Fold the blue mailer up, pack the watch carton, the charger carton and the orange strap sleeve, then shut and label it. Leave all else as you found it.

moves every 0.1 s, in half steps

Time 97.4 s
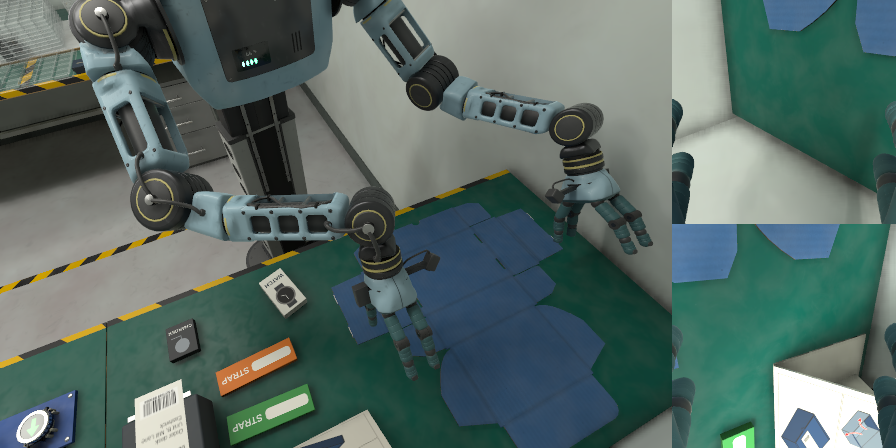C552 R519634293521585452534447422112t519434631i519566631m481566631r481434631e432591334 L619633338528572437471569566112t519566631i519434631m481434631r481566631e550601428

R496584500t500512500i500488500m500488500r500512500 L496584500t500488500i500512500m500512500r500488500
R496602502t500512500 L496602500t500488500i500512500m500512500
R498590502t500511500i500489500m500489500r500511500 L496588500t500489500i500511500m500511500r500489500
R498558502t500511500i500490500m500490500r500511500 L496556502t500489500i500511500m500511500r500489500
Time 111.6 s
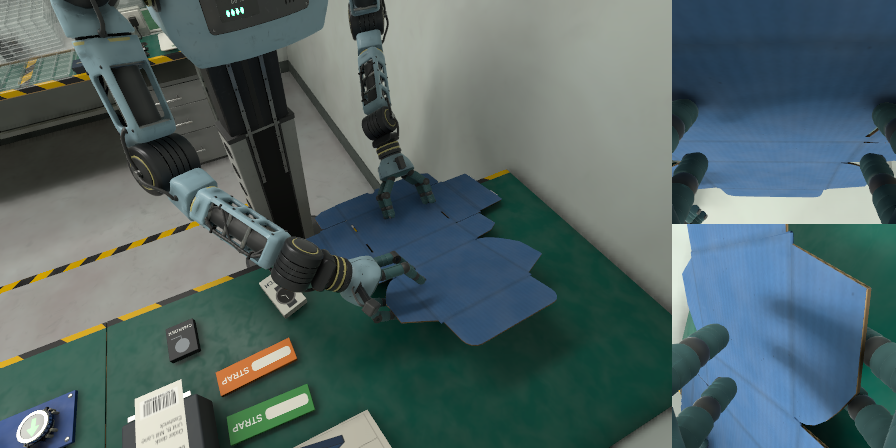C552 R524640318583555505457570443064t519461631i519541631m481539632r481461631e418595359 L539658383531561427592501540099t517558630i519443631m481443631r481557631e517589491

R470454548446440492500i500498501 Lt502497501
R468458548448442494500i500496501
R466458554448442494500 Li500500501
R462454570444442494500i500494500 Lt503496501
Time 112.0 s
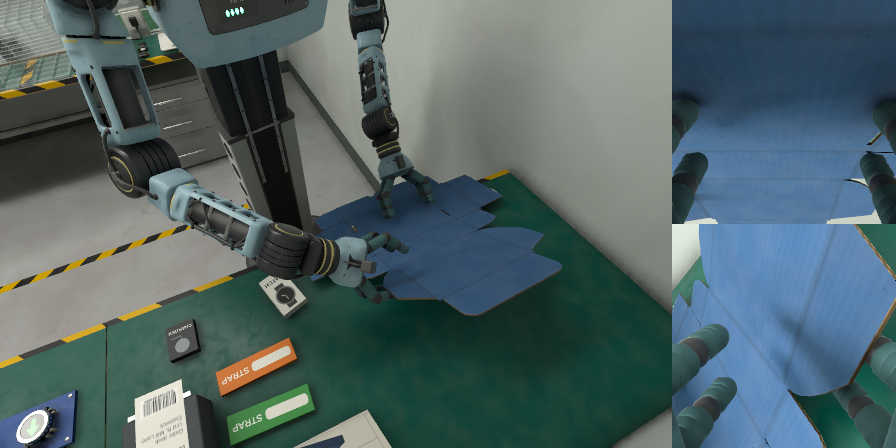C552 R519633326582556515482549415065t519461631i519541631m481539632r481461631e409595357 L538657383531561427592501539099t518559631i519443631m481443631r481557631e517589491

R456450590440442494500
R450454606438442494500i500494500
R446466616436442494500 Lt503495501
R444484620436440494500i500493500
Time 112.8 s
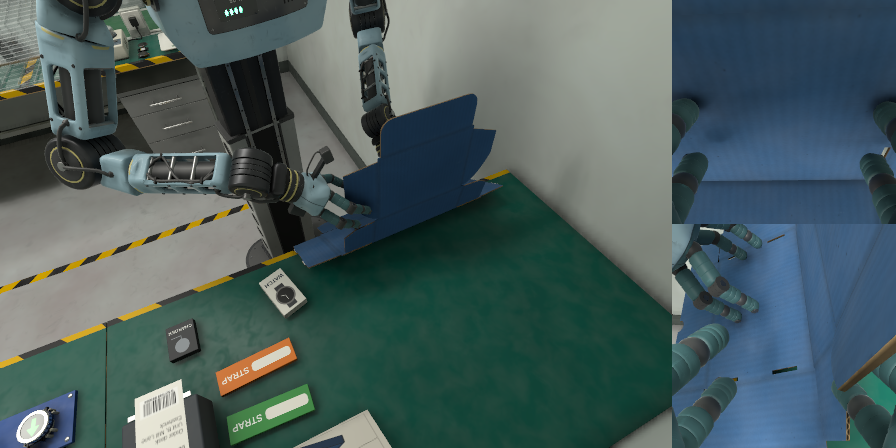C552 R501627361575563520540480411064t519461631i519541631m481539632r481461631e384591361 L538656384531561427592500539099t518559631i519443631m481443631r481557631e518588491

R454566604454466484500i500491499
R458572588460472486500 Lt504492502
R464572572468478490500m500499499
R474552550480486494500i500497500 Li500501501
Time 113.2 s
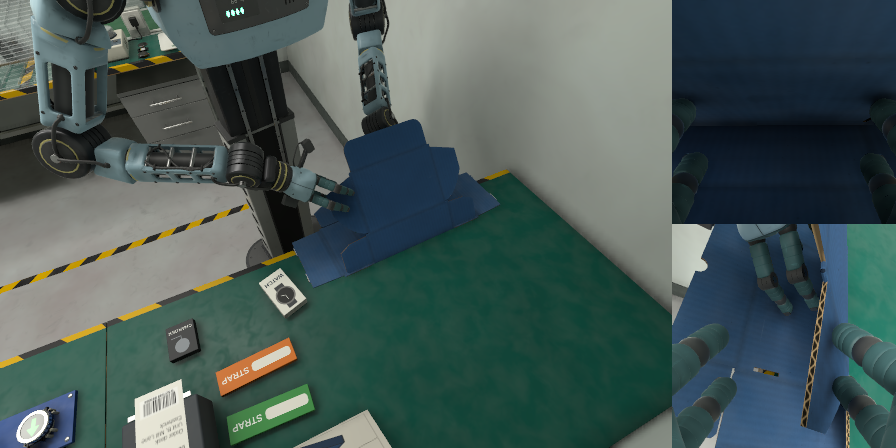C552 R494638376577561517551457426058t519461631i519535631m481539632r481461631e376590368 L539658383531561428592499539099t520557631i519441631m481443631r481557631e517589491

Lt502494501i500502501
Ri500500501
Ri500501500 Lt501494501i500503501
Ri500501500 Lt501495501
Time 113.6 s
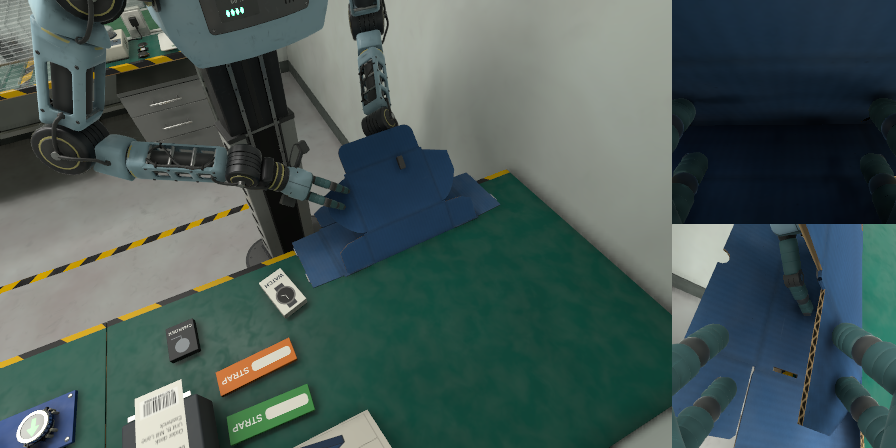C552 R492641380578560517553453429059t519461631i519536631m481540631r481461631e375590370 L539658383531561427592499539099t520556631i519441631m481443631r481557631e517589490

Ri500501500m500498501 Li500504501
R512482478510506504500i500501500m500497501 Lt501495501
R532444442526516508500i500501500
R550416404542526514500i500502500m500497500 Lt501495501i500505501
R562410380554532518500 Lt500495501
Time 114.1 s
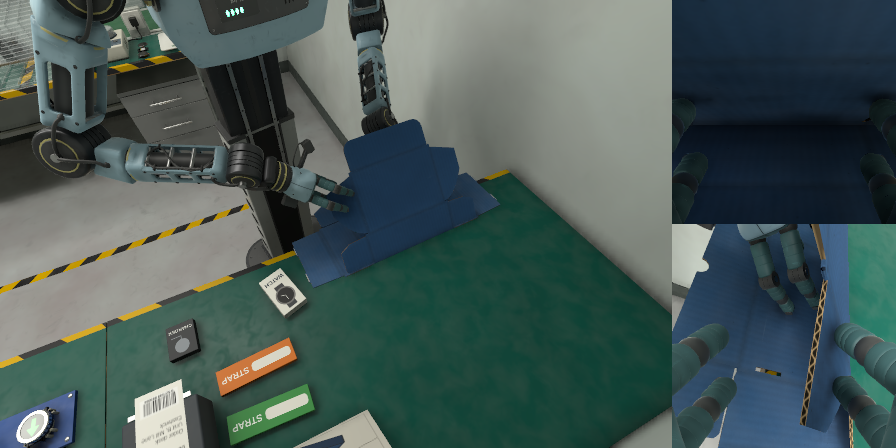C552 R495635373577561518549463421060t519461631i519537631m481539632r481461631e378590366 L539658383531561427592499539099t519557631i519442631m481443631r481557631e517589490

R568426366562540518500i500502500
R570450360568548516500m500500499 Li500505501
R570474360572556512500m500501500e584512464 Li500505501
R566498364572558508500
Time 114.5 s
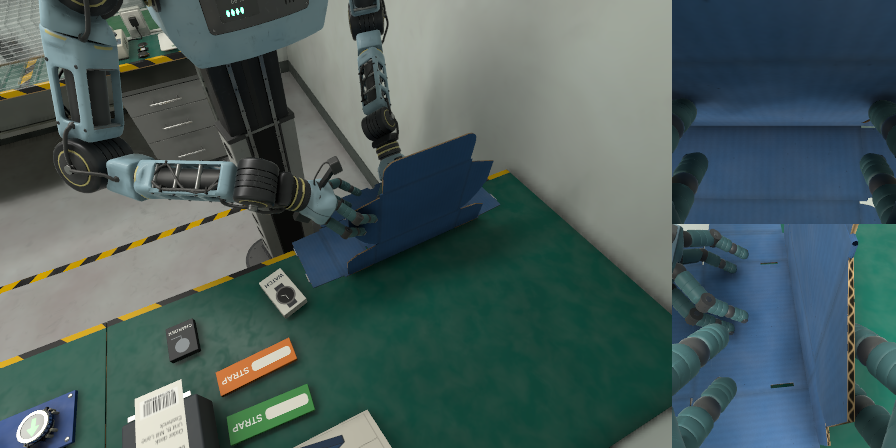C552 R506625351576561522529499404062t519461631i519539631m481538631r481461631e391592358 L538658383531561427592500539098t518556631i519442631m481443631r481557631e517589491

R550526378556548512500 Lt501496501i500506501
R524558398530526520500
R486586426500502530500
R446604454476478540500
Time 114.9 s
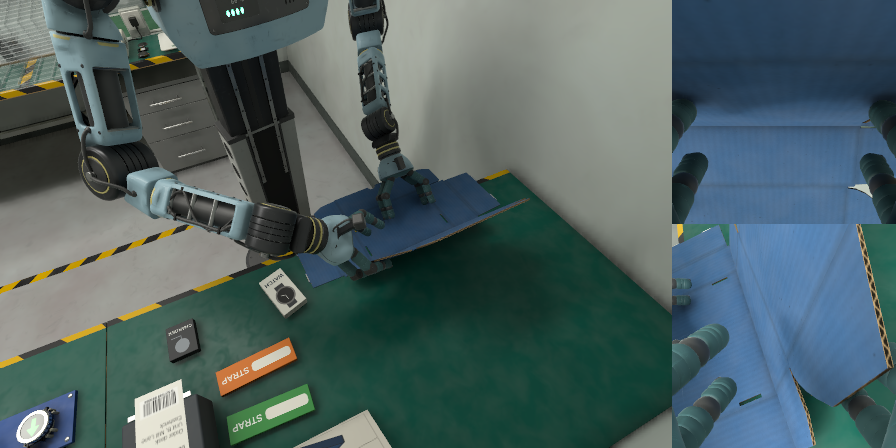C552 R512632333574563523510524403062t519461631i519539631m481539631r481461631e403592354 L538658383531561428592500539098t518557631i519442631m481443631r481557631e516589490

R426612484462464546500
R424610514456456550500
R438600540458458548500 Li500507502
R456586558462462544500
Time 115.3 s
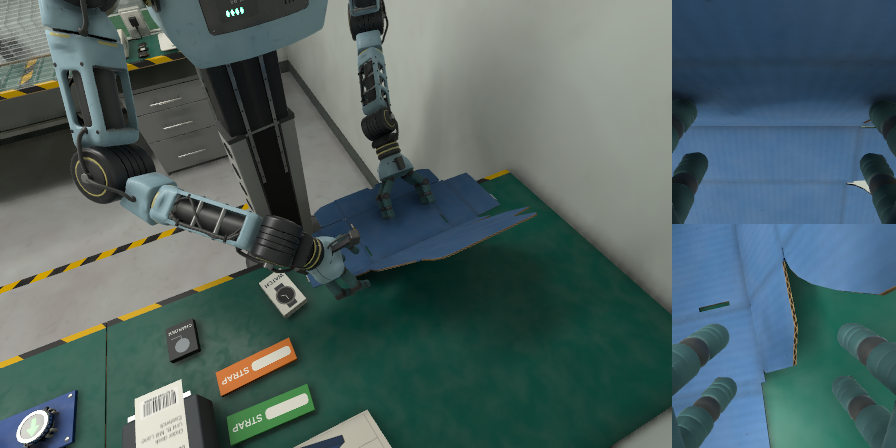C552 R500650334550584520527507404062t519461631i519539631m481539631r481461631e403590350 L538658383531561428592500539098t518557631i519442631m481443631r481557631e516589490

R466552576466472536500
R468508592470484528500 Lt501496500
R472478604472494524500
R486474610472500520500
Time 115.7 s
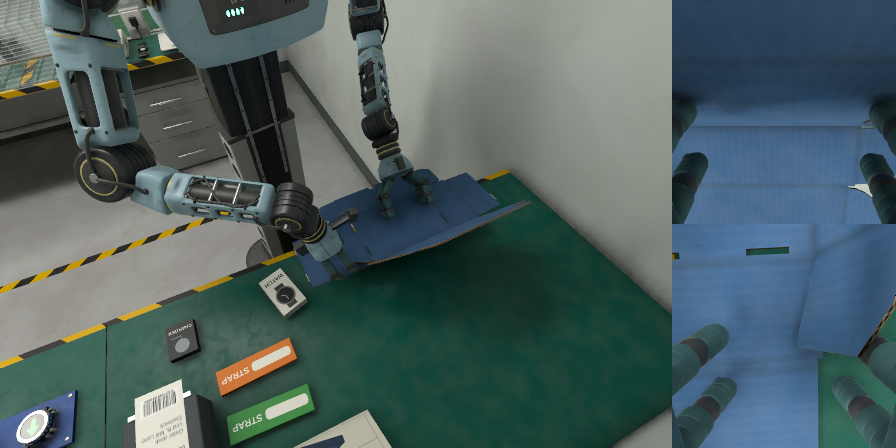C552 R494655347532594509538495408063t519461631i519540631m481539631r481461631e402592353 L538658383531561427592500539098t518557631i519442631m481443631r481557631e517589491

R510480602474502518500
R538484582478504512500i500498500 Li500508502
R560484554 Lt501497501
R576484522494502500500i500497500
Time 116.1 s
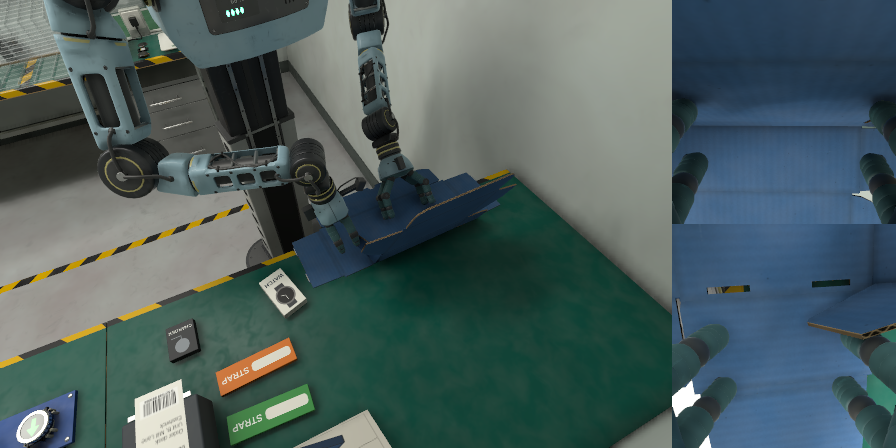C552 R497652361525597496537486408063t519461631i519540631m481539631r481461631e408595359 L538658383531561427592500539098t518557631i519442631m481443631r481557631e517589490

R584488496
R582498476502500496500
R576510466502498494500i500499500 Lt501497501
R566522460502498494500e556484490
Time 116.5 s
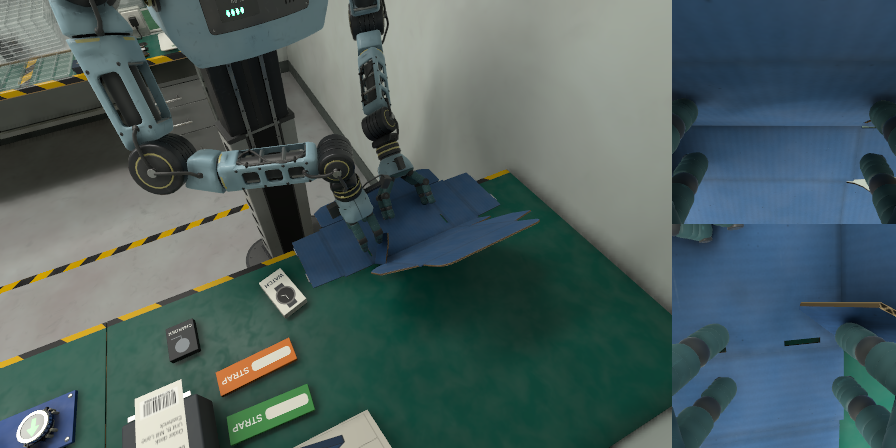C552 R510652359526597496537486408060t519461631i519537631m481539631r481461631e420595360 L538658383531561427592500539098t518557631i519443631m481443631r481557631e517589490

R550524464
Ri500501500 Li500508502
R512508488i500502500 Lt502497501
hold
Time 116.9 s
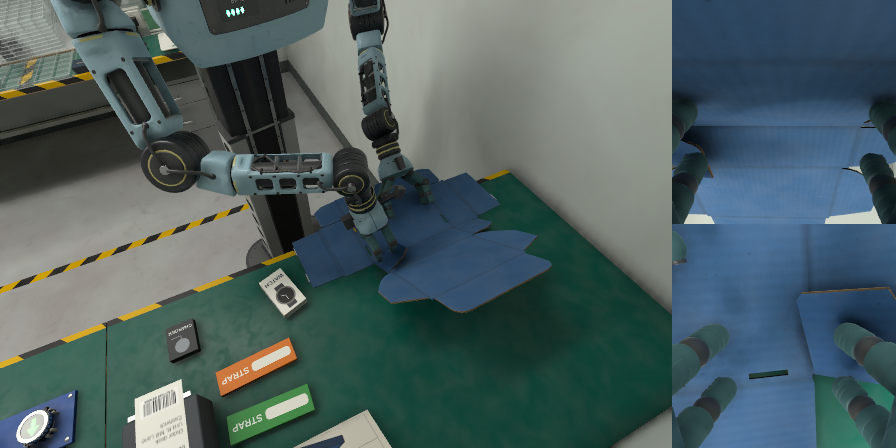C552 R517655355527596496537486408059t519461631i519536631m481539631r481461631e426593358 L538658383531561427592500539098t518557631i519443631m481443631r481557631e517589490

Ri500503500
Ri500503500
Ri500504500
Lt501497501
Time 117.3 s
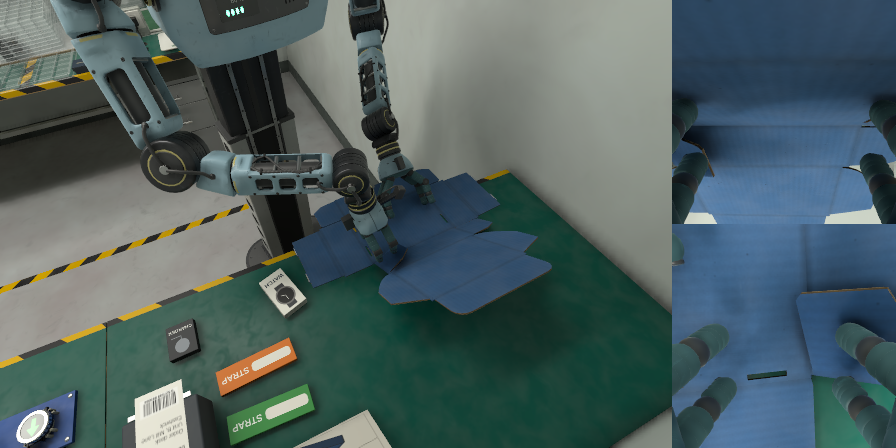C552 R517655355528596496537485408061t519461631i519538631m481539631r481461631e426593358 L538658383531561427592500539098t519557631i519443631m481443631r481557631e517589490

R502502498
R504504496 Li500509502
hold
hold
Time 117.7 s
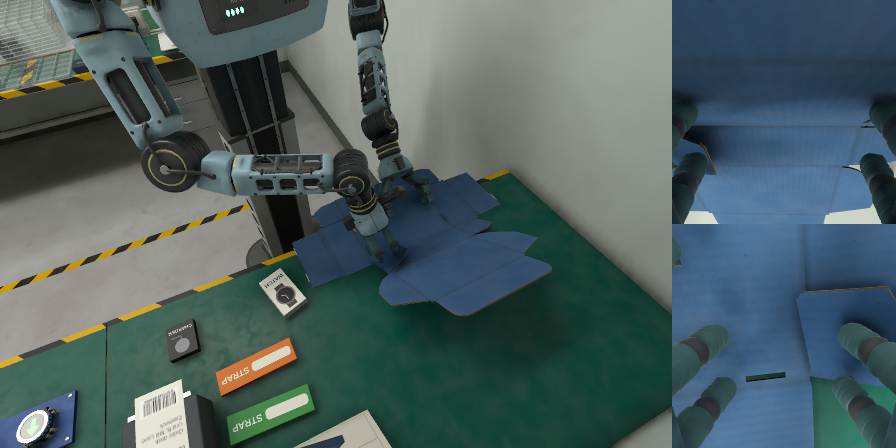C552 R517655354528596496537485408062t519461631i519539631m481539631r481461631e426593358 L538658383531561427592500539098t519557631i519443631m481443631r481557631e516589490

hold
Ri500502501
hold
R498498500
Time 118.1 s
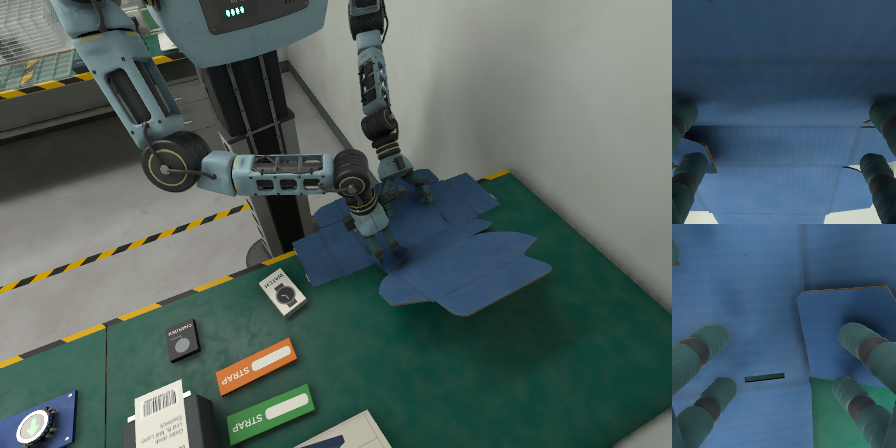C552 R517655354528596496537485408063t519461631i519539631m481539631r481461631e426593358 L538658383531561427592500539098t519557631i519443631m481443631r481557631e516589490

R482478508
R462454518i500501500 L502508500t501500501i500507502m500498500r500502500
R440434524 L506494500i500506502
R428428528 L510478498502498502500t501495500i500509501m500506500r500496500
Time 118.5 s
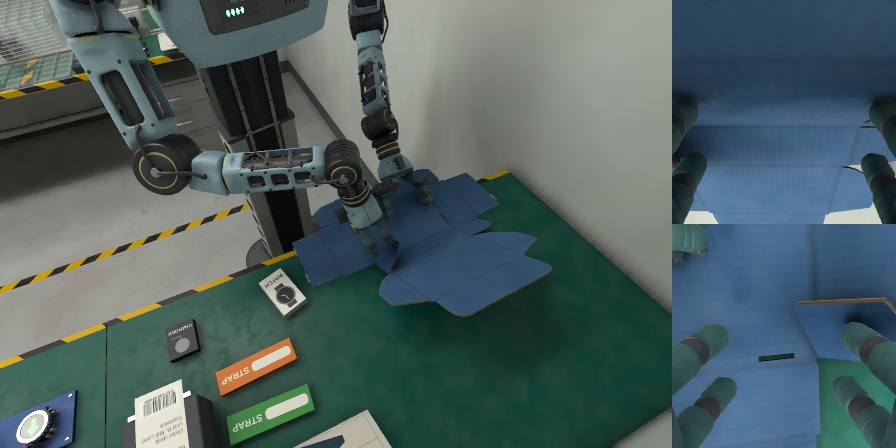C552 R512649356528596496537485408063t519461631i519540632m481539631r481461631e421594358 L538658383531561428592500539097t519557632i519444632m481442631r481559631e517589491

R432434564488496498500i500499499 L524472484524498510500t500490499i500512500m500513500r500488500
R444446610476494496500 L532476472550498522500e638492438
R458470648466490494500 L538494464576500532500t499491499i500507499m500505500r500489500e646500394
R470494666460490494500i500499500e502524564 L536508462588502538500t500496500i500502499m500505500r500496500e616512360
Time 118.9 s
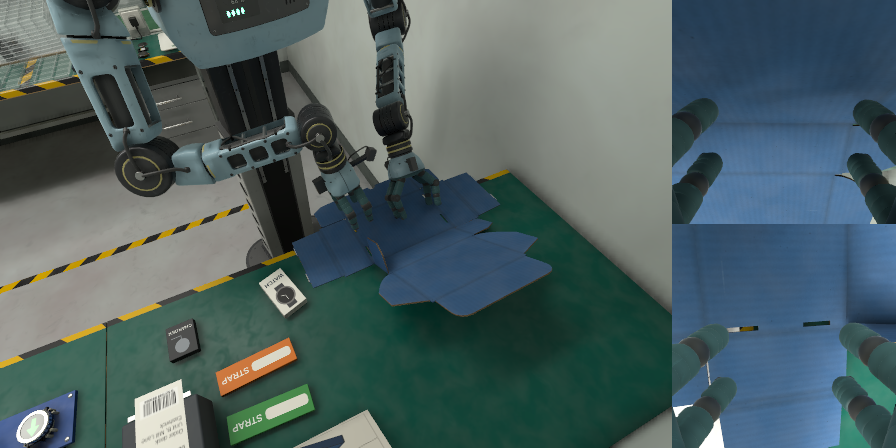C552 R503640370530594487539475411063t519461631i519539631m481539631r481461631e412596361 L544655379527577442591500542075t519546631i519455632m481453631r481548631e533588483

R476524668458488492500e516522574 L534514460594504540500t500497500i500502499r500496500e580518334
R482550660458488492500e526520580 L530518458590506540500t500492500i500511500m500514500r500489500e547518320
R488584634460488490500e528516580 L518524466568506532500t500499500i500501500m500502500r500497500
R496608600460486490500e532510574 L504532480i500499500
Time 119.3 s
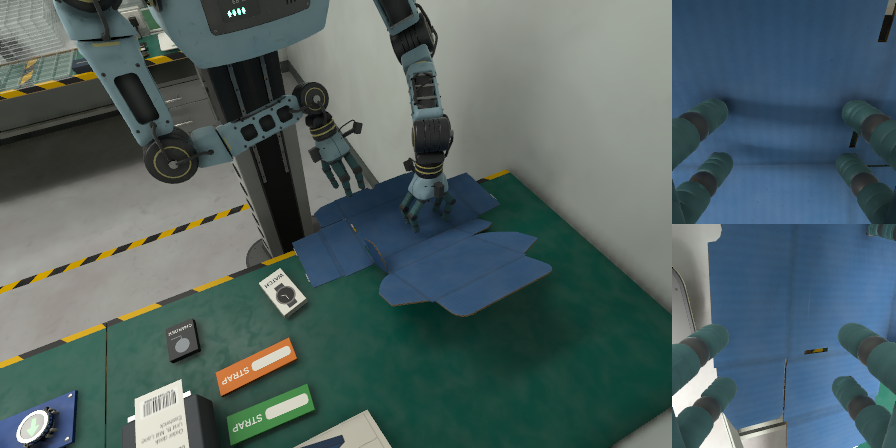C552 R500647395535588467543454422062t519461631i519539631m481539631r481461631e415600373 L549660374508598484592499540063t519540631i519461631m481461631r481540631e543591458

R502606554470488492500e528504550 L498528494
R506586512 L496524500i500494500
R516554472 Lt500501500i500492500
R522526448 Li500491501
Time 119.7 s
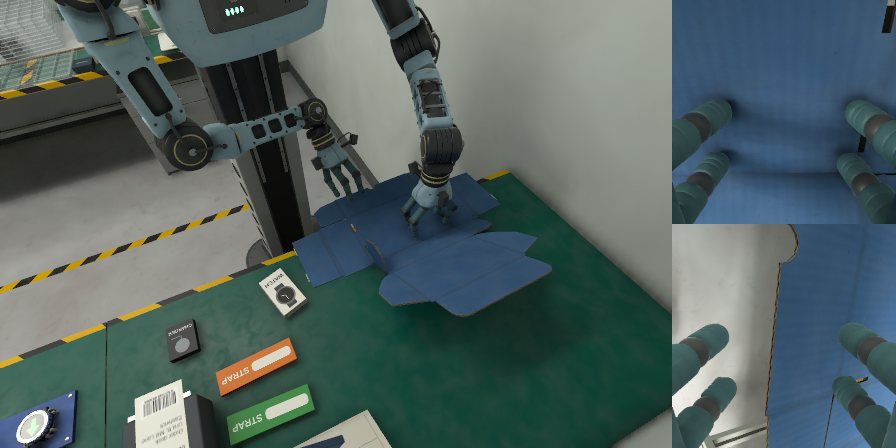C552 R501662400540581457544442432062t519461631i519539631m481539631r481461631e419600380 L549661373504600492592500539064t519543631i519463630m481457631r481543631e543591452

R522494446 Lt500501501i500490501
R518466454504500502500 Li500488501
R514444466 L498520502t500502501i500487501
R514432470504500504500e502494470 Li500486501
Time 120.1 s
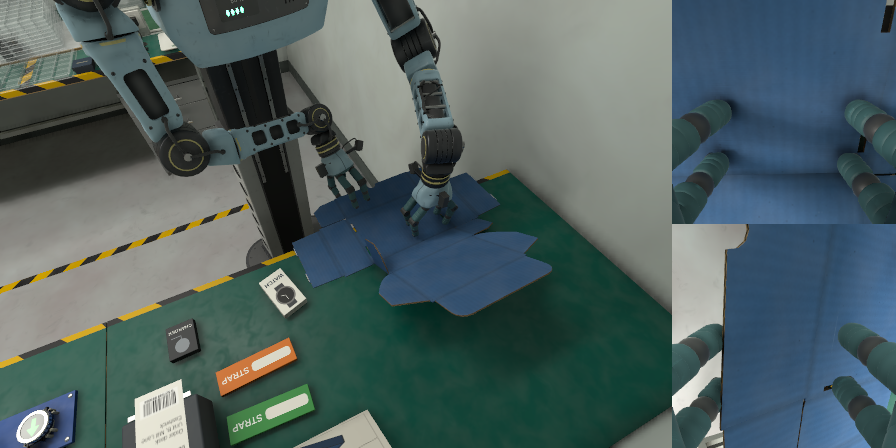C552 R504658393539582459545443431063t519460631i519539631m481539631r481458631e419599375 L549661373504600493592499539064t519542631i519462630m481457631r481543631e543591452

R518428462504500504500t500501500r500504500e508492468 Li500485501
R522430452504500504500r500506500e512490464 Lt499503501i500485501
R528440436504500504500t500504500r500508500 Li500484501
R532456424504500506500r500509500 Li500483501
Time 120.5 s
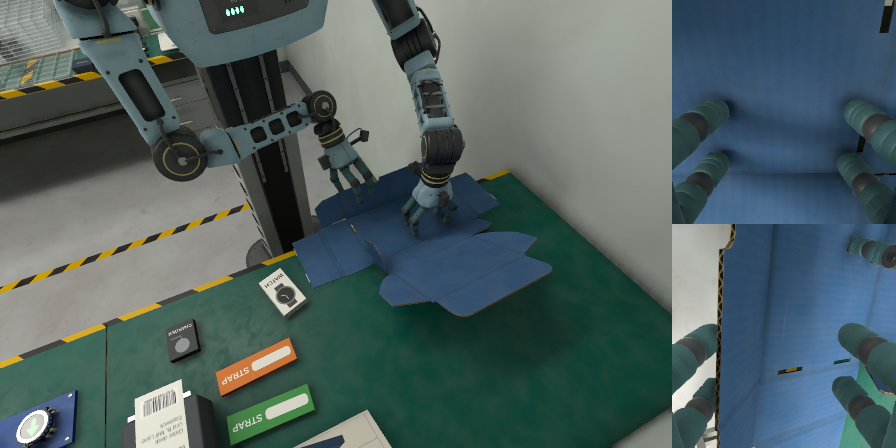C552 R507647387538584461546446430064t519459631i519539631m481539631r481456631e420598370 L549661373504600493592500539065t518542631i519460631m481457631r481543631e543591452

R536476418504500506500t500504500r500510500 Li500483500
R536494416504502506500r500511500 L498522500498500500500t500504500i500483500
R532512422t500502500r500511500 Li500482499
R528524430504500504500t500499500r500511500 Lt500505500
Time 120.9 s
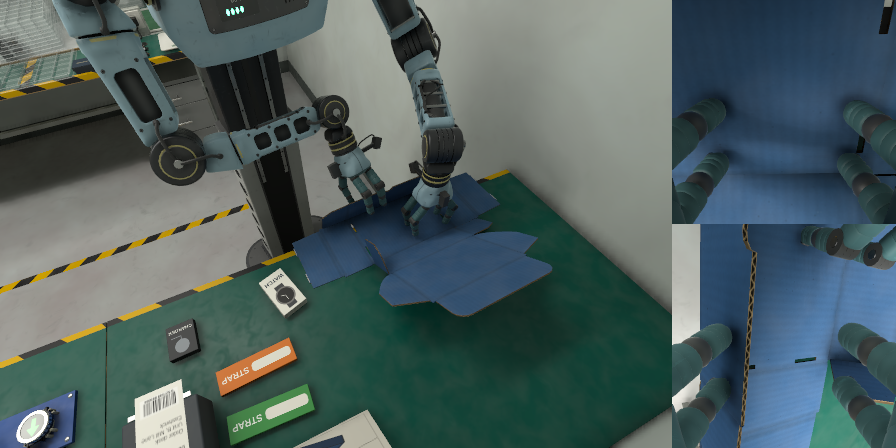C552 R512645375535586463548450428060t519463631i519539631m481539631r481459631e423596365 L549661373503600493592500539067t518542631i519458632m481457631r481543631e543591452

R520522450r500511500 Li500483499
L498522502
Li500494499
Rr500509500 Li500497499
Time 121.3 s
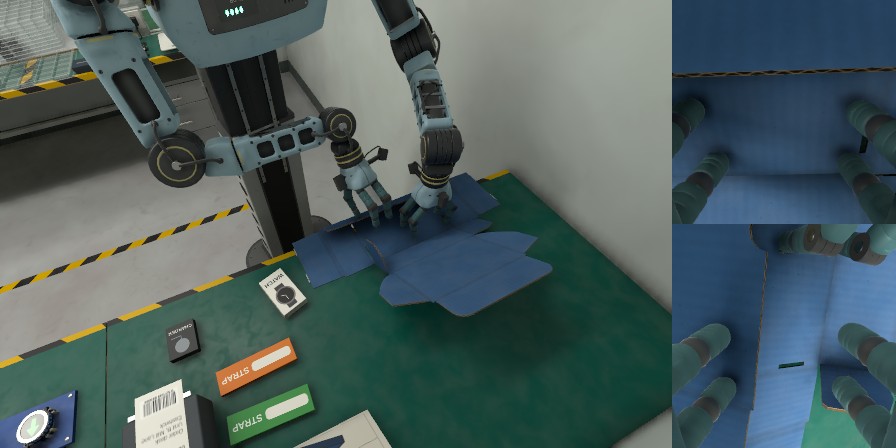C552 R514647370534587465548452427061t519462631i519539631m481539631r481461631e424596364 L549661373504600493592499539081t518543631i519446631m481457631r481543631e543591452

Li500500499
Li500503500
R498496504498498498500r500509500 Li500505500
R490478522496494496500 Li500506501
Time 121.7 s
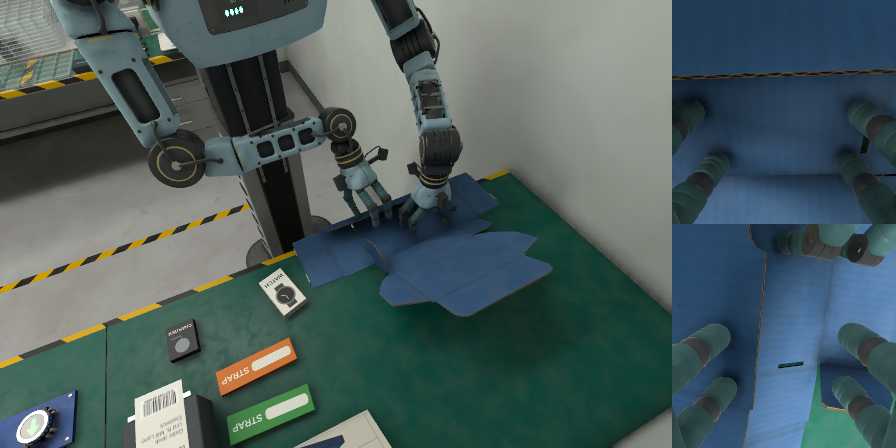C552 R514647370534587464548451427061t519462631i519539631m481539631r481462631e424596364 L548661373504600493592499539081t518544631i519447630m481457631r481543631e543591451

R476466544498496502500e490504504 Li500508501
R456464562506510514500e498508520 Li500510501
R430474572512520520500r500503500e490514532 Li500511502
R398486576510524518500r500501500e458518534 Lt500501501i500513502
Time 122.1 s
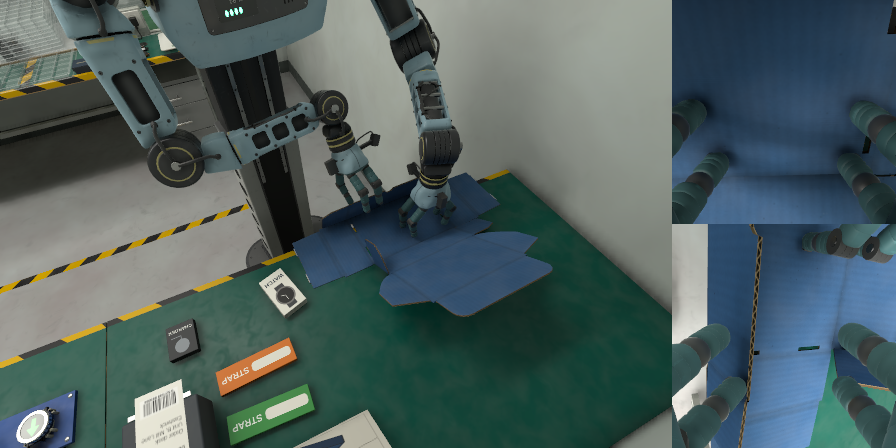C552 R507642378530589465548455425061t519462631i519539631m481539631r481468631e422597366 L548661373504600493592499539081t518545631i519448630m481457631r481543631e543591451

R370502574504520512500r500499500e426518528 Li500514502
R354516572500516508500r500495500e406514524 Lt501500501i500516501
R354538566498516506500r500493500e400508522 Lt501499501i500517501
R364564558498514506500e404502520 Li500518501
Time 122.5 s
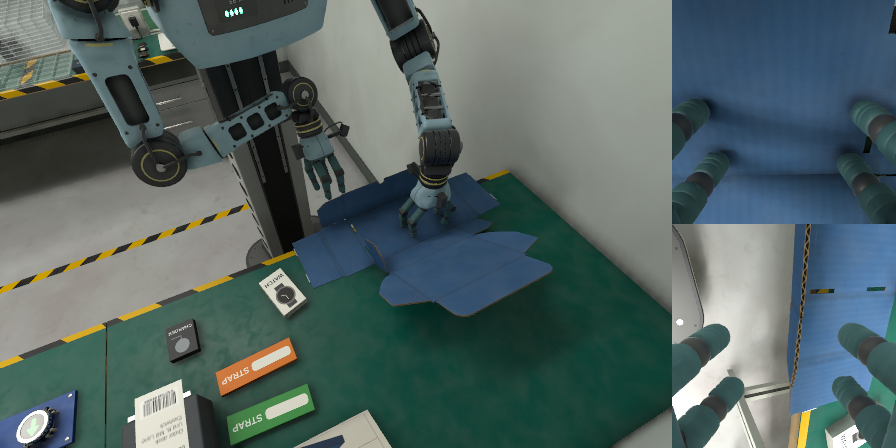C552 R485643390522591464543458420061t519462631i519539631m481539631r481465631e409599370 L548661373504600493592499539080t519546631i519450630m481457631r481543631e543592451

R396590534498512504500e424496514 Lt500498501i500518501
R448606494500508504500e460496500 Lt500497501i500519501
R492598462e490496490
R518564452e508496484 Lt500496501i500518500
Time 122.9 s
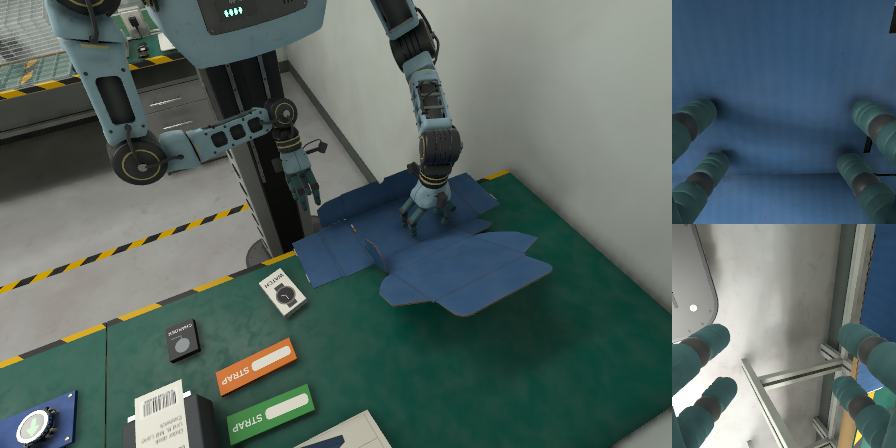C552 R473659391518591462539458418061t519462631i519539631m481539631r481462631e400599371 L548661373504600493592500539076t519546631i519454631m481457631r481543631e543591452

R530524448504500502500e512496478 Li500518500
R538486438508500504500e514492466 Lt500495501i500518500
R550468428514500506500 Li500517500
R564464428522500510500 Lt500495500
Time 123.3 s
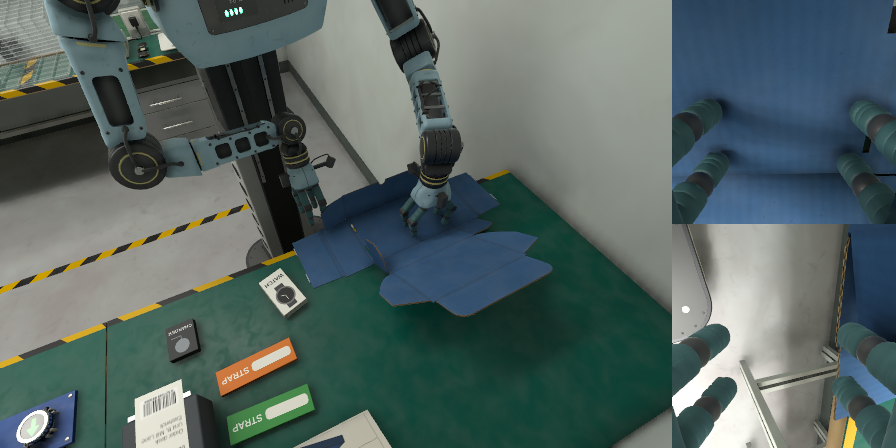C552 R478660382517592466539462416061t519462631i519538631m481539631r481462631e402598366 L548661373503600493592500539072t519545631i519457631m481457631r481543631e543591452

R576468444530500512500 Lt500494500
R584468470542498508500
R580468502546496502500i500502500 Lt500493500
R572468532542496494500
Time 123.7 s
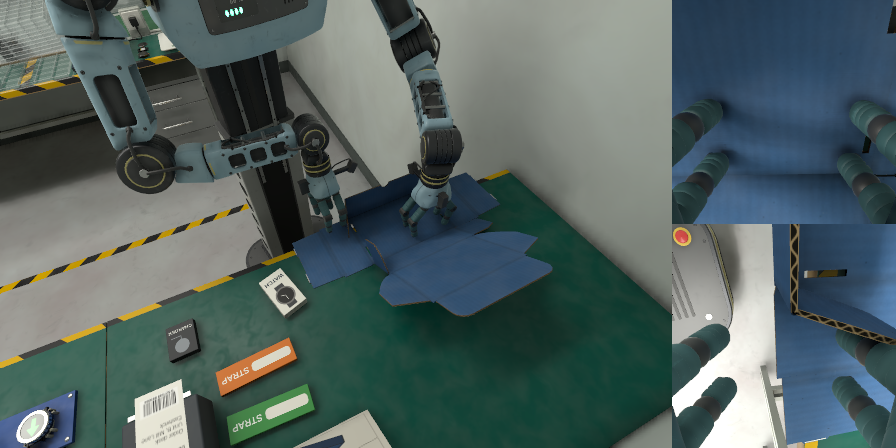C552 R490655376512598485541481411060t519462631i519538631m481539631r481462631e411597363 L548661373503600493592500539072t519545631i519457631m481457631r481543631e543591452

R558476554532496488500 Lt500493501
R542490566522498484500i500502500e514506518
R528504570516498484500 Lt500492501
R518516570510500484500
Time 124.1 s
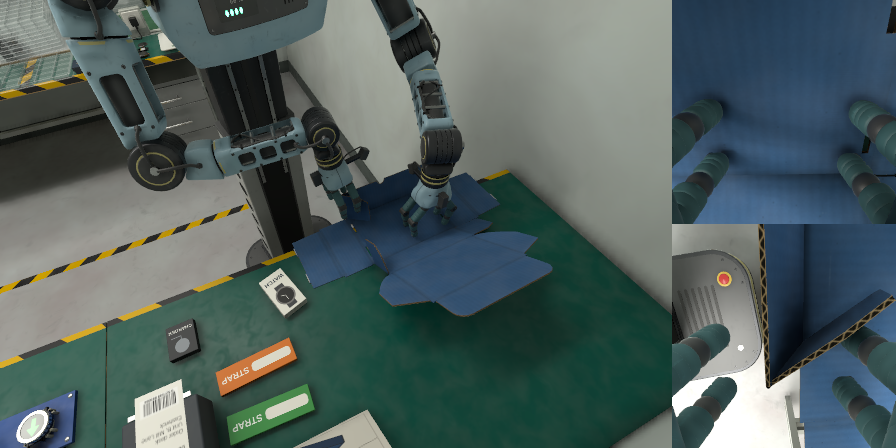C552 R498652385519598500542492410062t519462631i519540631m481539631r481462631e414598365 L548661373503600493592500539072t519545631i519457631m481457631r481543631e543591452

R508508550508500486500t500489500i500512499m500511500r500489500
R496478512t500483500i500520499m500516500r500483500 Lt500492501
R484448472t500485500i500521498 Li500515501
R474432444i500517498 Lt500492501
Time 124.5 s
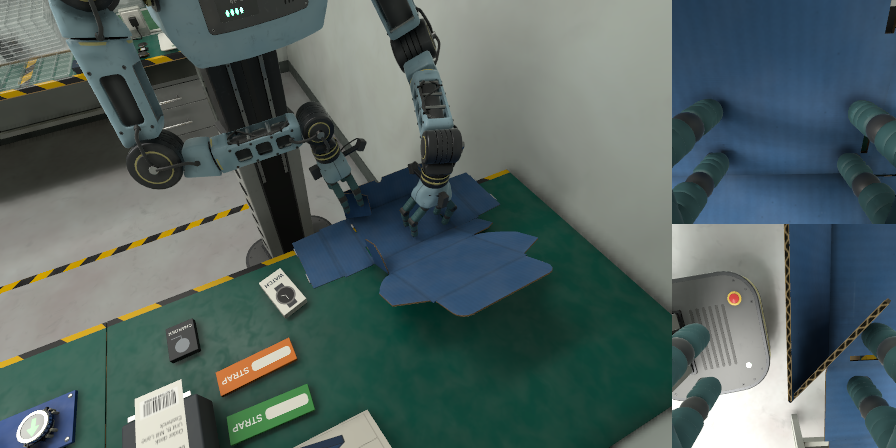C552 R498650390525597503541492409093t519447631i519556631m481551632r481449632e411598366 L549661373503600493592500539071t519544631i519457631m481457631r481543631e543591452

R498436456500498514500i500507499 Lt500492501
R560454500498498542500i500497501 Lt500491501
R598484536500498558500i500493502
R588530538508498550500
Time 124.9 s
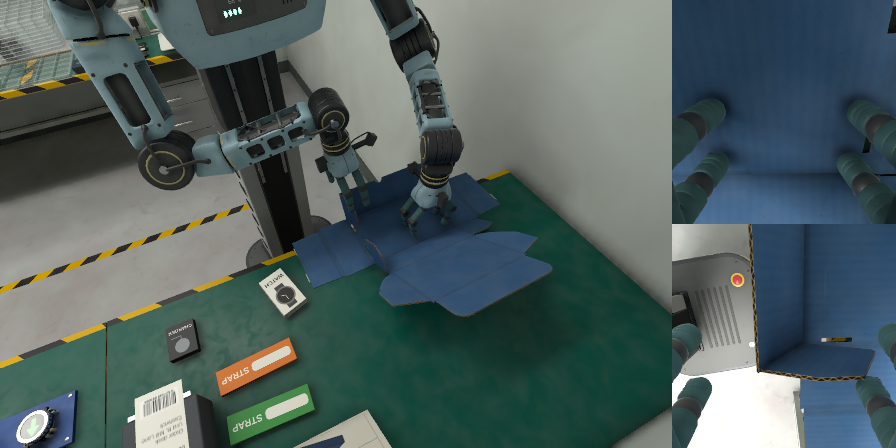C552 R503643387510599504542499409099t519445631i519560630m481554631r481445631e425596366 L548661373503600493592500539069t519544631i519458631m481457631r481543631e543591452

R554564512514498532500i500495501m500501500 Li500513500
R528580480518500516500
R522572454516500508500e536480490
R528552438512500504500e538472472 Lt500494500i500513500
